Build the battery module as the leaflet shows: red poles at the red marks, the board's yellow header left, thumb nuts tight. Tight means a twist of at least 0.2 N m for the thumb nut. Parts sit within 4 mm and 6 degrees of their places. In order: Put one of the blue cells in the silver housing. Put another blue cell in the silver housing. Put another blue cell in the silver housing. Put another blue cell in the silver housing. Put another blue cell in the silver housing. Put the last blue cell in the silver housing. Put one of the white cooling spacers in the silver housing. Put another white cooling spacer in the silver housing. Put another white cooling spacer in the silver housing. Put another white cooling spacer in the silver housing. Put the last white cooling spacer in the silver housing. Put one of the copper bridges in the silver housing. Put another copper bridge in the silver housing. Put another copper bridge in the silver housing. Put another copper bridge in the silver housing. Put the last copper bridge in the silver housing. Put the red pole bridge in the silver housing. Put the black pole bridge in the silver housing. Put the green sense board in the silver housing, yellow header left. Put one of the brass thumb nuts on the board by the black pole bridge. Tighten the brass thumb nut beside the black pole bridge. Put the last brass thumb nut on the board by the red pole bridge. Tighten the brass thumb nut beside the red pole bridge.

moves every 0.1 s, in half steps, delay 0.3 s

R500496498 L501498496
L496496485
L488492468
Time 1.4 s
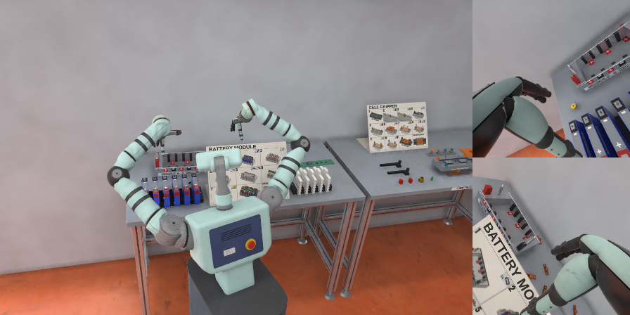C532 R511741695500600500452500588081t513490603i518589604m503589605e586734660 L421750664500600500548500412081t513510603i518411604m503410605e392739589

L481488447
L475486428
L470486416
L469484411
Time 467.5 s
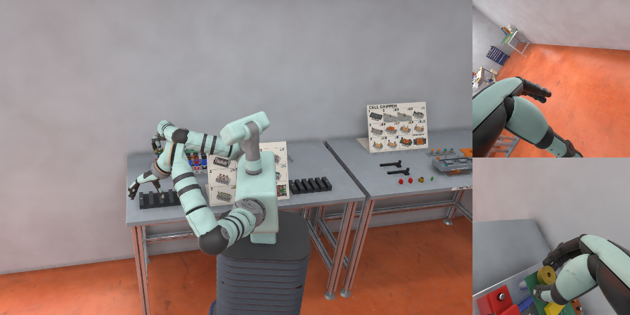C532 R403793735499600500440500580030t512518605i520560605m506561606e449728655 L437712524500600500600500497081t513510603i518411604m503410605e496711474

Rt500504500i500496500m500499499
Rt500506500i500495500
R504498498i500495500m501500500
Rt500505500i500499500m500500501
Rt500504500m499500500
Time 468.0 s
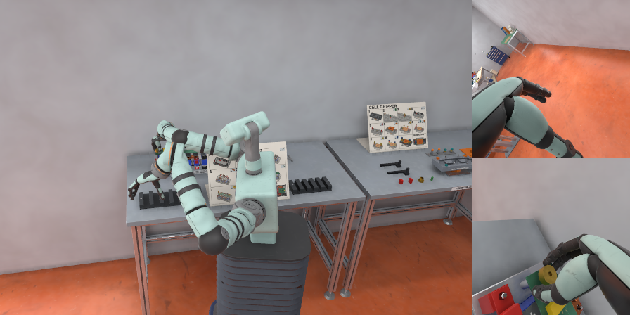C532 R403793735499600500440500580027t512521605i520558606m505561605e449728655 L437712524500600500600500497081t513510603i518411604m503410605e496711474

Rt500500499i499497500m500499500
Rt501507497i499493498m500495498
Rt502517494i498487497m500490497
Rt503527488i498483494m499485494
Rt503526488i498483494m499485494
Rm499485494
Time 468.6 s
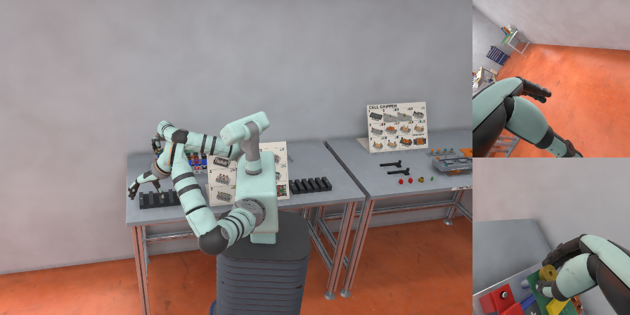C532 R403793735499600500440499580020t513527603i520557606m506561605e449728655 L437712524500600500600500497081t513510603i518411604m503410605e496711474

R504496501
R504496501500506500500
R504496501498526499500
R503496502498546499500
R503496502500556500500
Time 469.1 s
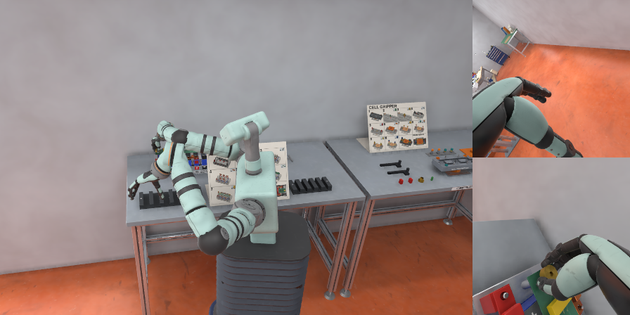C532 R402793735499600500441500581015t514530603i521555605m504560605e449728654 L437712524500600500600500497081t513510603i518411604m503410605e496711474

R504496501502558501500
R506496502503558500500
R508496503501558498500
R509496501500560500500m500482494
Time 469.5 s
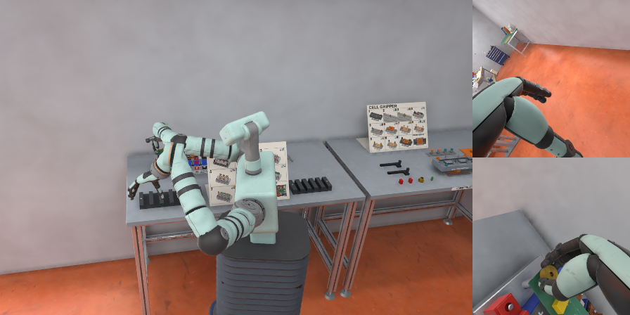C532 R402793734500600499471501596015t511530603i522554605m505561605e448737651 L437712524500600500600500497081t513510603i518411604m503410605e496711474

R510496502500554500500
R512496501501532498500t509524488
hold
hold
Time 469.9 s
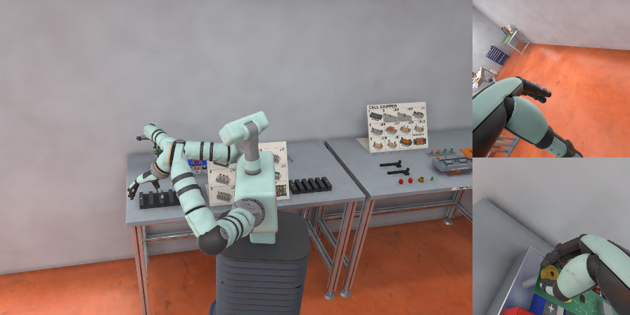C532 R401793735499600500514500599015t509530602i522553604m506562605e448742656 L436712524500600500600500497081t513510603i518411604m503410605e496711474

R506494499500500500500
Rt511525488m498481493
hold
hold
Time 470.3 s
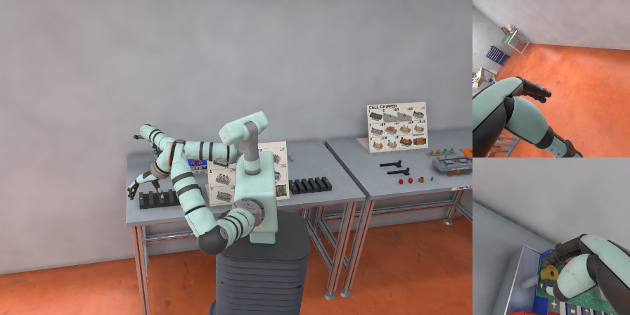C532 R401793735500600500522500598015t508530603i522552604m507562605e448743657 L436712524500600500600500497081t513510603i518411604m503410605e496711474

Rt512525487i496488496
R504496498500500500500
Rt509526487i496487495m498479492
Rt500516492i497487495m498479491
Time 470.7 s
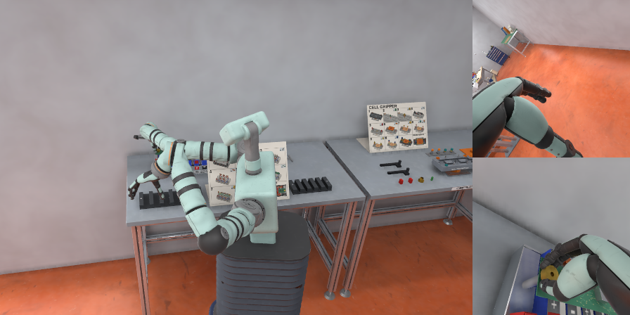C532 R401793735500600500521500598015t509530603i522552604m507562605e448743657 L437712524500600500600500497081t513510603i518411604m503410605e496711474

Rt495508496m498484494
Rt495509496
hold
R510494490t496507497i499489496m500486495
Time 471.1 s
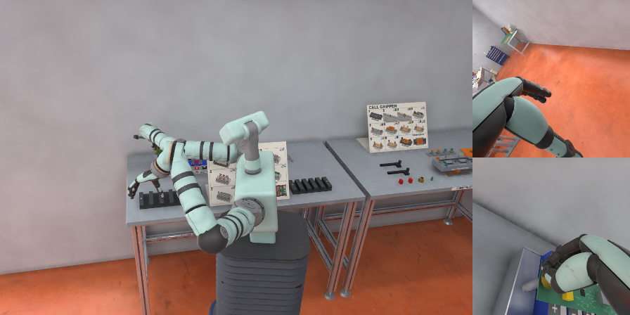C532 R400793736500600500521500598000t522545597i519549604m506557604e448743658 L437712525500600499600500497081t513510603i518411604m503410605e496711474

R516496491500502500500t494495502i500496498m500492497
R517496490498490499500t492479506i501506500m501499499
R514496490498460499500t491473507i500510501m500503501
R511496491500436500500t489469507i500510501
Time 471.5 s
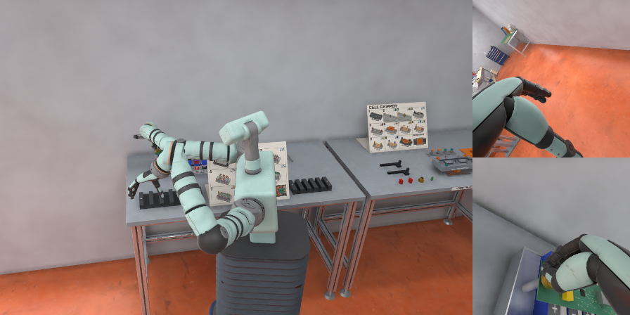C532 R400793736500600500521500598000t522546598i520550605m505558605e448743657 L436712525500600499600500497081t513510603i518411604m503410605e496711474

R512496489500426500500t487465507i500508501
R514498490500424500500t486463505i500503500m500501500e503452495
R508498499502424501500t493486501
R503500502502440501500t500502500i500499500m500497499
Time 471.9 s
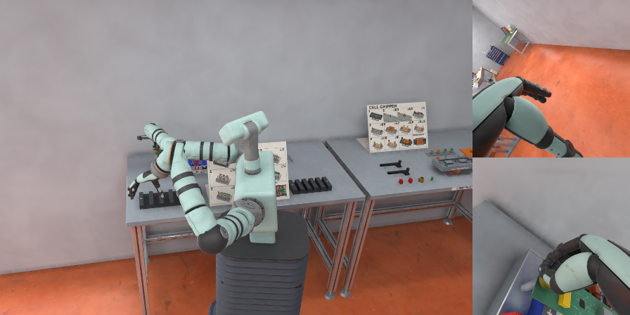C532 R401793735500600499486501599016t520531602i520559605m505561606e448739651 L437712524500600499600500497081t513510603i518411604m503410605e496711474

R500498503500470500500t502510500
Rt503509500m501497499
hold
Rm500498499
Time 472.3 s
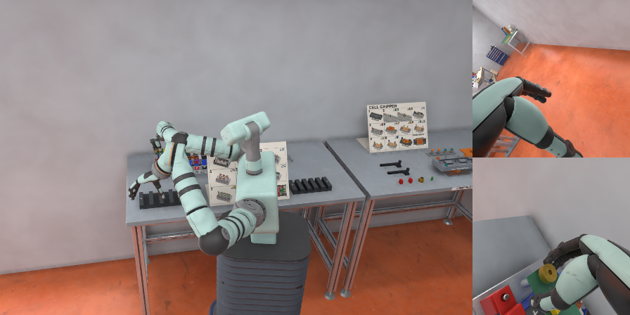C532 R403793735499600500442499581039t510511604i520561605m505562606e449730654 L437712524500600500600500497081t513510603i518411604m503410605e496711474

hold
Rt500501500i500497500m500499500
R504498501t500507500i500495500
R504496501t500510500i500494500m500499500
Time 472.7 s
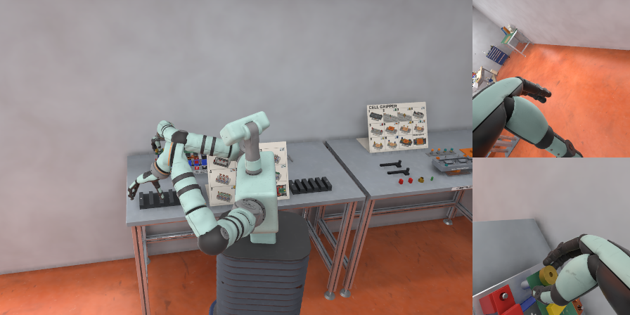C532 R402793735500600500440500580031t513517604i520561605m506561605e449729654 L437712524500600500600500497081t513510603i518411604m503410605e496711474

R504496501t500502500i500499500
R506496499500502500500t501504499i499496499m499496499
R506496499500522500500t501512495i498491497m499491497
R503496500500544500500t503524490i498485495m499485495
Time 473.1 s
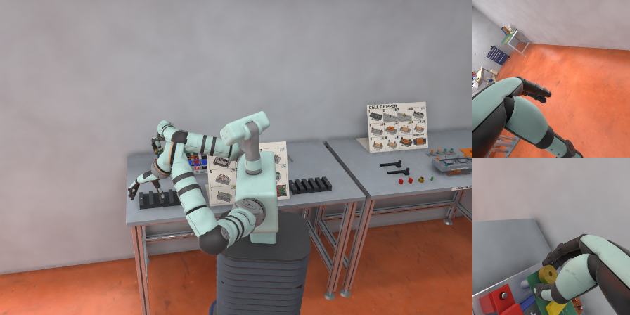C532 R403793735500600500440500580024t513524604i521558606m506562605e449729654 L437712524500600500600500497081t513510603i518411604m503410605e496711474

R503498500500554500500t503524489i498484494m500484494
R504496501500556500500t503524490i498483495m500483494
R504496501501558498500
R507496500501558498500
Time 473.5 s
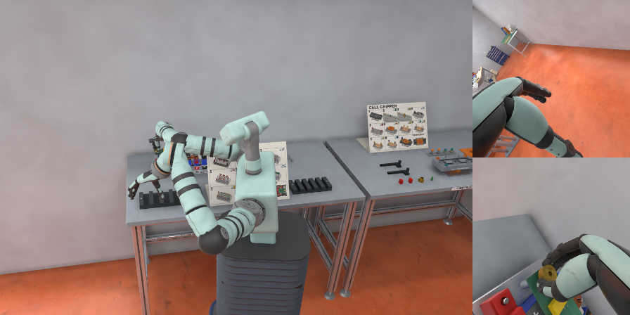C532 R402793735500600499459500591018t512528603i521556605m505560605e449735652 L437712524500600500600500497081t513510603i518411604m503410605e496711474

R507496500500558500500t504523489i496486495
R510496500500556500500
R510496500501536498500
R511496498501514498500
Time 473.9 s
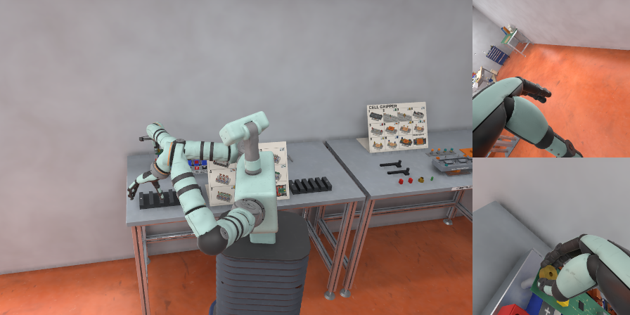C532 R401793735500600499501501600016t512529603i522554605m506560605e448741654 L436712524500600500600500497081t513510603i518411604m503410605e496711474

hold
hold
R507494497500500500500
hold
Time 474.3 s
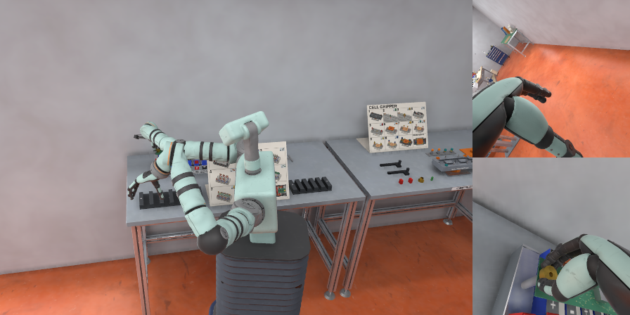C532 R401793735500600500522500598016t512529603i521554605m506560605e448743657 L436712524500600500600500497081t513510603i518411604m503410605e496711474

Rt505522489m498482493
hold
R504496498500500500500
hold
hold
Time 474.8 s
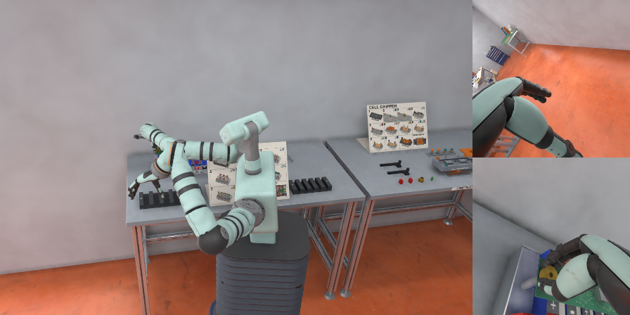C532 R401793735499600500522500598016t513529603i520554605m505560605e448743657 L437712524500600500600500497081t513510603i518411604m503410605e496711474

hold
hold
R511496498t502512496i499494498m500491497
R515496496498498499500t500500501i500500501m500499500
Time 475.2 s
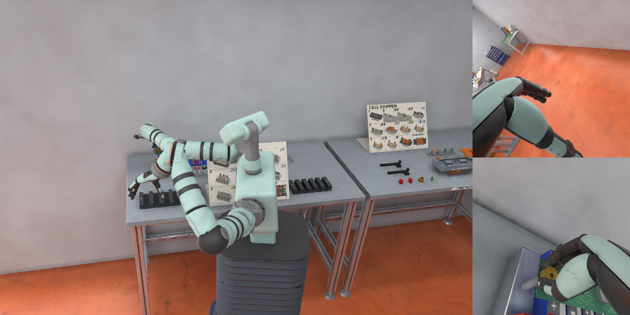C532 R401793735499600500521500598015t513529602i520553605m504560605e448743657 L437712524500600500600500497081t513510603i518411604m503410605e496711474

R512496496498472499500t500499500i500501500m500501500
R510496497500442500500t499499500i499501500m500501500
R510496497500428500500t499498499i499501499m500502500
R508498499500426500500t499498499i499501499m500503499e502458494
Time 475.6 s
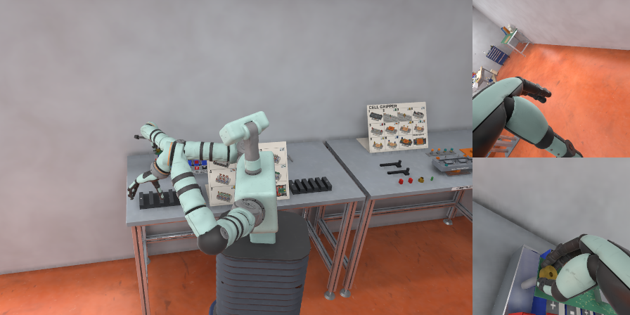C532 R401793735500600500512500599018t514528603i521556606m504561606e448742655 L436712524500600500600500497081t513510603i518411604m503410605e496711474

R507498500500424500500t499497500m500503500
R506498502500430500500
R504496501502458501500t500499500m500499500
R503496500502484501500m500497500
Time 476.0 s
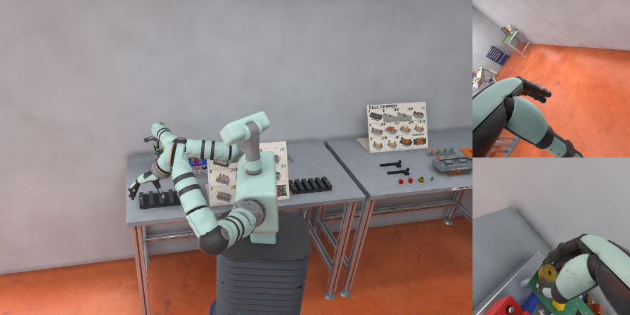C532 R403793735500600499457500590024t513525602i520560605m504564605e449734652 L437712524500600500600500497081t513510603i518411604m503410605e496711474

Ri500497499m500496500
hold
hold
hold
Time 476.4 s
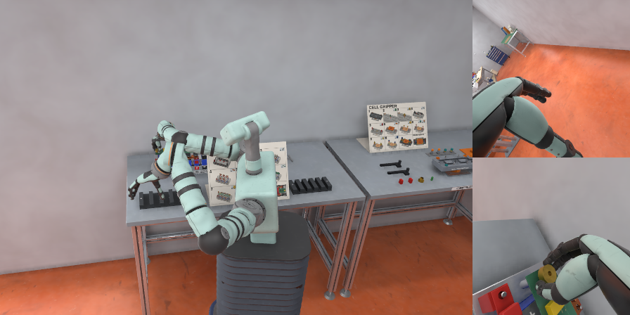C532 R403793735500600500440499580024t513525603i520559605m504562605e449730654 L437712524500600500600500497081t513510603i518411604m503410605e496711474

Rt500499502i500502501m501500500
hold
R503498500i500502501
Rt500502501
R503498500498500499500t500504500
Rt500500499i500499500m500498500
Rt500507498i499495499m500495499
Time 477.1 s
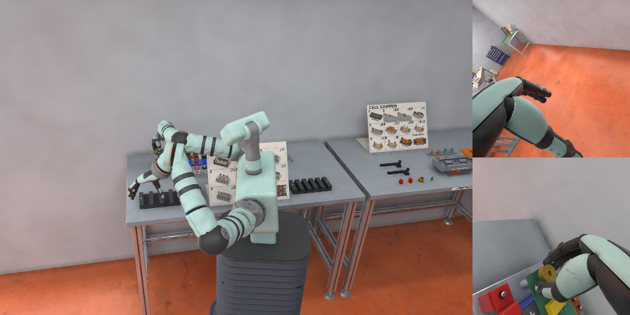C532 R403793735499600500440499580025t513524604i520561606m505562606e449730654 L437712524500600500600500497081t513510603i518411604m503410605e496711474

Rt501516494i499489498m500489497
Rt503526488i498485495m500485494
Rt503523489i498487496
Rt502518493i499490497m500488496
hold
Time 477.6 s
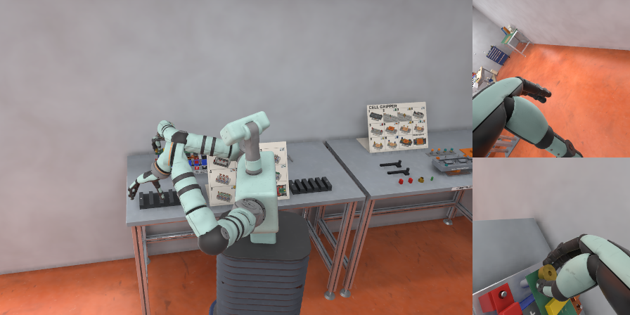C532 R403793735500600500440500580018t513528603i520558605m505560605e449730654 L437712524500600500600500497081t513510603i518411604m503410605e496711474

R503496500500514500500
R503496500500536500500t502521491i498488497m499487495
R500496500500550500500t502519492i498489497m499488496
R500496500500556500500t504522491i497488497m499486495
R504496501502558501500t507525488i497488496m499485494
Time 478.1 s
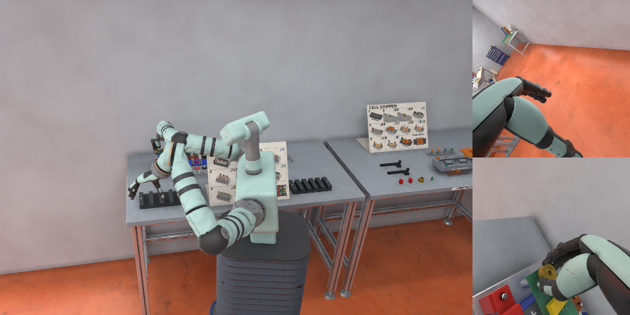C532 R403793735500600499451501587018t512528603i521557605m506560605e449732653 L437712524500600500600500497081t513510603i518411604m503410605e496711474

R506498502502558501500t507526487i497488496m499483493
R508496503500558500500t507525488
R510496502500558500500
R510496502500546500500
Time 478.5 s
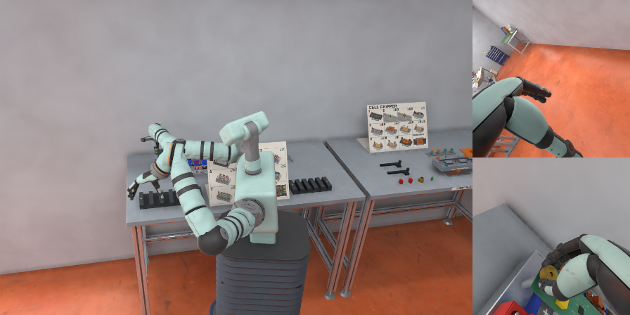C532 R401793735500600500492500600016t511530603i520555604m505561605e448740652 L436712524500600500600500497081t513510603i518411604m503410605e496711474

R512496501500522500500
hold
hold
hold
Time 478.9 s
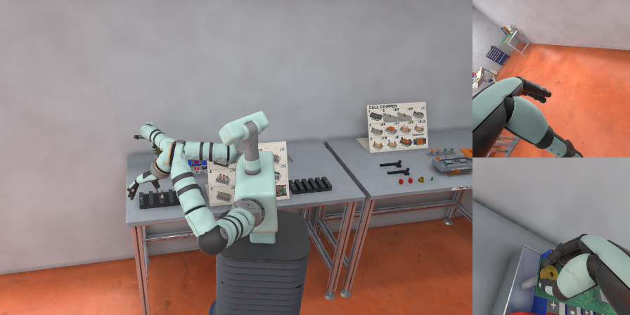C532 R401793735499600501522500598016t510529603i520555604m505561605e448743656 L436712524500600500600500497081t513510603i518411604m503410605e496711474

R506494499500500500500t508526488m499482493
hold
hold
Rt510526487
R504496498500500500500
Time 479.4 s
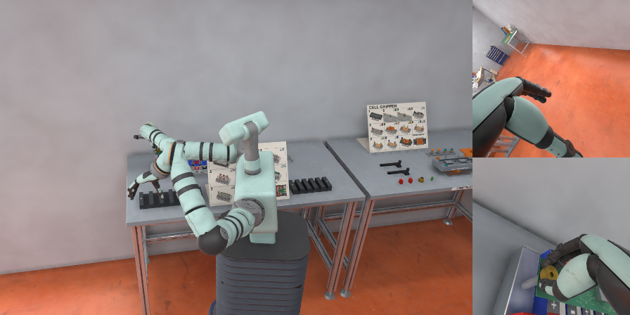C532 R401793735500600501521499598016t510529603i520554604m505561605e448743657 L437712524500600500600500497081t513510603i518411604m503410605e496711474

hold
Rt505524488i498489496m500479492
Rt496514493i499489496m500479491
Rt495508496m501485494
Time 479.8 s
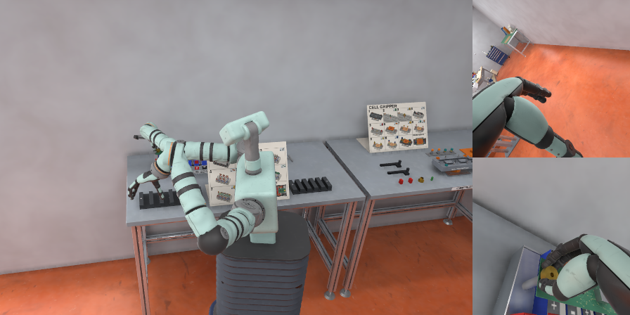C532 R400793735499600501520499598010t518534602i519553604m504561605e448744657 L437712524500600500600500497081t513510603i518411604m503410605e496711474

R507494490i499490497m501485495
Rt497509495m501485494
R510494490t496504498i499492497m499487495
R514494490497502500500t493490504i500500499m499495498
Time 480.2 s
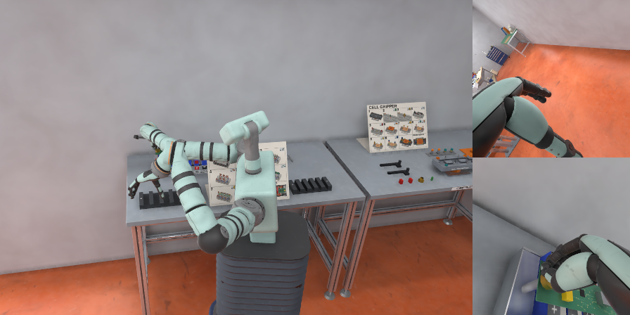C532 R401793736499600501521499598000t522546597i519550603m505557604e448744657 L437712525500600499600500497081t513510603i518411604m503410605e496711474

R514496490496480499500t491475507i500508501m500502500
R512496489498448499500t491472507i500510501m500504500
R511496488500430500500t489467508
R511496488500424500500t485463508e502464480
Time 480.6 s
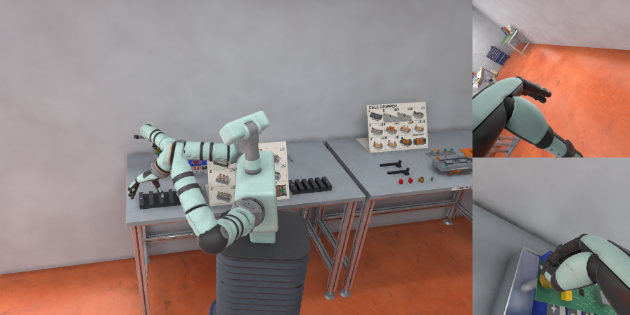C532 R401793736499600500519500598000t523545597i520552604m505557605e448743656 L436712525500600499600500497081t513510603i518411604m503410605e496711474

R514502490498424499500t482460506
R508498499500426500500t489481500
R503498502502448501500t499502500
R500498503500478500500t504511501i500498501m501497500
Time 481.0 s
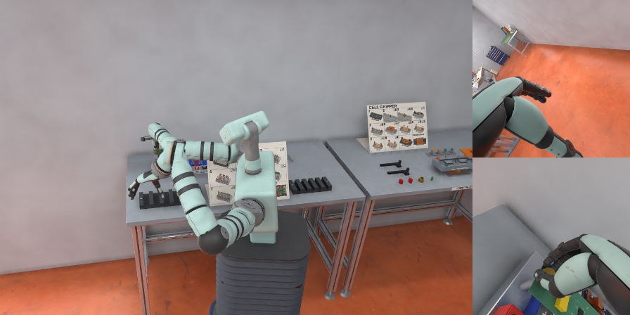C532 R402793735500600500467500595032t515518605i520561605m505562605e448735651 L437712524500600500600500497081t513510603i518411604m503410605e496711474

Rm501497500
R503496500499500502500t503507500i500499500
hold
hold
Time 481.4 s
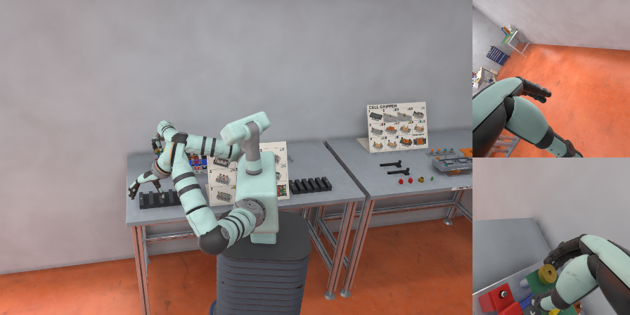C532 R403793735501600500440500580036t511513605i520561605m505561605e449731654 L437712524500600500600500497081t513510603i518411604m503410605e496711474

Rt500502500i500499500
Rt500505500i500494500
Ri500490500m500499500
R501496498t500506500i500501500
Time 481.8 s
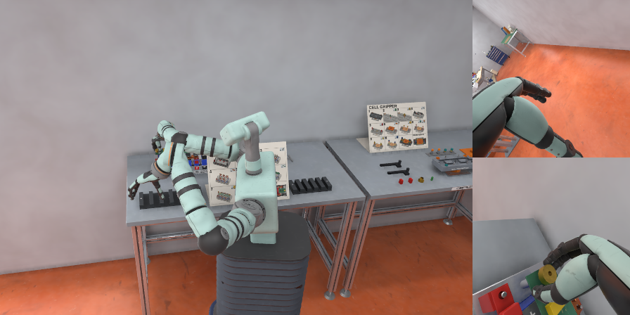C532 R403793735500600500440500580030t513518605i520561605m506561606e449731654 L437712524500600500600500497081t513510603i518411604m503410605e496711474

Rt500505500i500502500
Rt500505499
Ri499493499m499496499
R503498500t501513495i499487497m499491497
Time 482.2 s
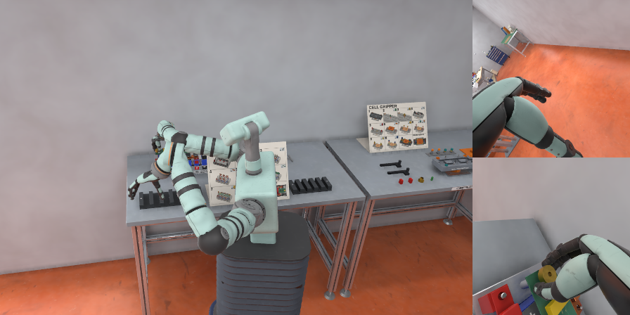C532 R402793735500600500440500580024t513523605i520558606m506561606e449731654 L437712524500600500600500497081t513510603i518411604m503410605e496711474

Rt502519492i498484496m499487495
Rt502521491m500487495
Rt502523490i498486496m500486495
R504496501500518500500t503525488i498485495m500485494
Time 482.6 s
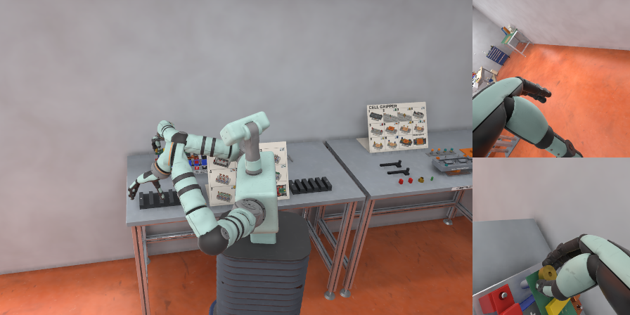C532 R402793735500600500440500580018t513527604i520556605m505560605e449731654 L437712524500600500600500497081t513510603i518411604m503410605e496711474

R504496501500540500500t503525488
R503496500500552500500
R504496501500558500500m499484494
R506496502500558500500
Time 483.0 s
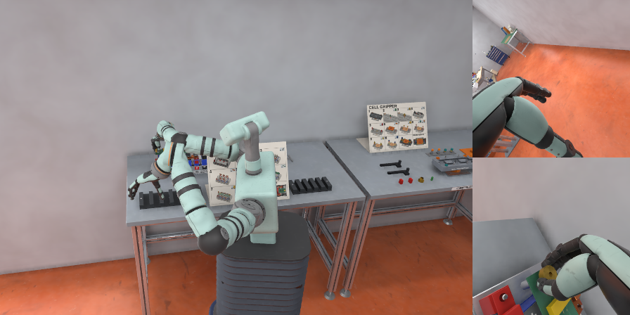C532 R402793735500600500448500586016t513529603i521555605m506560605e449734652 L437712524500600500600500497081t513510603i518411604m503410605e496711474

R506496502501558498500
R509496501501558498500t510525488m498481493
R510496502500558500500
R513496502500542500500t510525488i496488496m498477491
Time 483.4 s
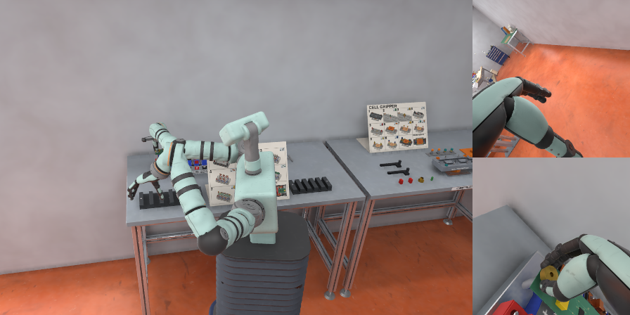C532 R401793735499600499488501599015t507529603i521552605m507561606e448741652 L436712524500600500600500497081t513510603i518411604m503410605e496711474

R516496501501520498500
Rt501521489i497489496m498480493
Rt497516492
R509490494502500501500t496512494
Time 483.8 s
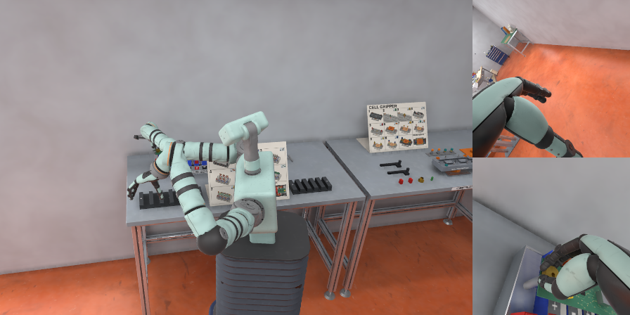C532 R400793735499600500521500598005t518537601i520547604m506561606e448743657 L436712524500600500600500497081t513510603i518411604m503410605e496711474

hold
R510492492t496511495i498489496m499484494
hold
Rt496511494
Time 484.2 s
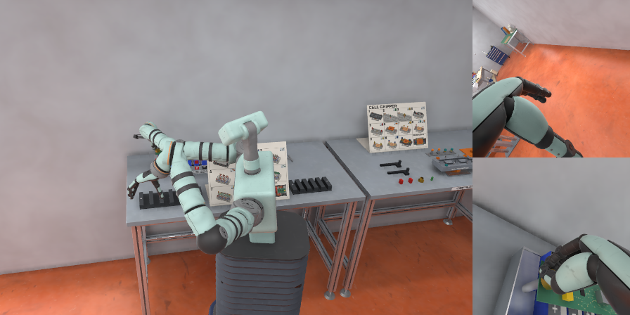C532 R400793736499600501522499598000t520543599i519547604m505557605e448744657 L437712525500600499600500497081t513510603i518411604m503410605e496711474

R506494495500500500500t496512493i499487494m499483493
hold
hold
Ri497487494
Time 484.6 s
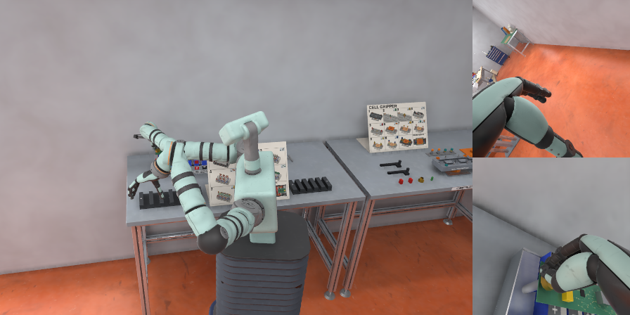C532 R400793736499600501522499598000t520543599i518548605m505556606e448744658 L436712525500600499600500497081t513510603i518411604m503410605e496711474

Rt497512493
R510494490t496507497i496490496m500487495
R516496487497500498500t494492503i498499499m500496498
R516496484497478498500t492478505i499509500m500504499
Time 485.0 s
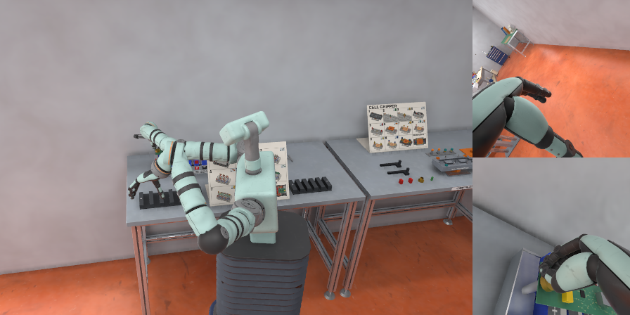C532 R400793737499600501522499598000t520543599i522548605m505555605e448744658 L437712525500600499600500497081t513510603i518411604m503410605e496711474

R512496486498448499500t491474505i501511500m499505499
R511496488500432500500t489469506i500510500m500505499
R514496488501426498500t487464507m500503500e502468480
R516500491501424498500t486462506
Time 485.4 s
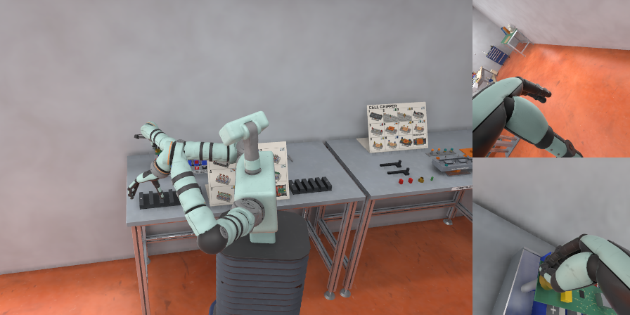C532 R401793736499600500509500600000t523544597i520553605m505558605e448743654 L436712525500600499600500497081t513510603i518411604m503410605e496711474

R508498499500424500500t490482501
R503500502500448500500t499502500m500497500
R500500503500478500500t502510500
Rt504511500m500497500
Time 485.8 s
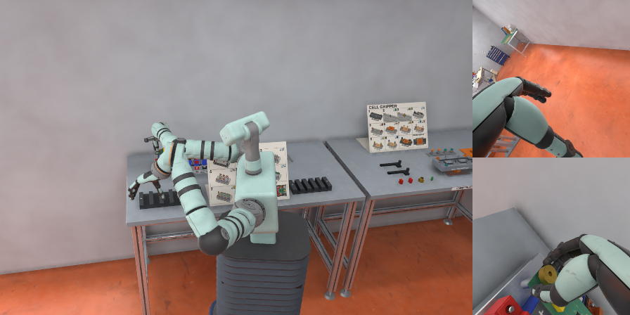C532 R403793734500600500454500589041t511509604i520561605m505563605e449734652 L437712523500600500600500497081t513510603i518411604m503410605e496711474

hold
Rm500498500
hold
hold
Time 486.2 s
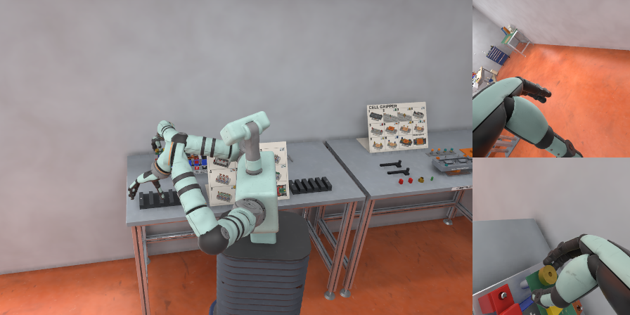C532 R402793735500600500440500580032t512516604i520561605m505561605e449732654 L437712524500600500600500497081t513510603i518411604m503410605e496711474

R506498499
hold
hold
hold
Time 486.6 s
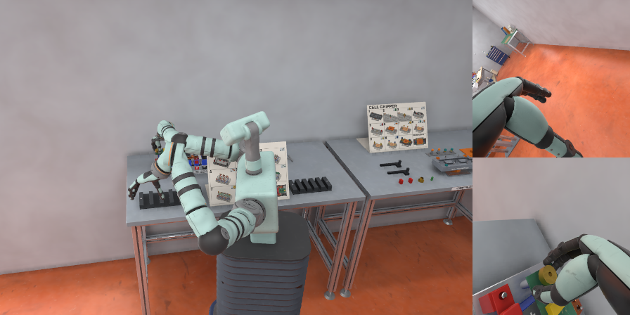C532 R403793735500600500440500580031t513518604i520561605m505561606e449732653 L437712524500600500600500497081t513510603i518411604m503410605e496711474

R503496500t500503500i500497500m500498499
Rt500508500i500491500m500499499
Rt500504500i499499500m500496499
R503496500t501512497i499495499m500491498
Rt502520492i498490496m500486495
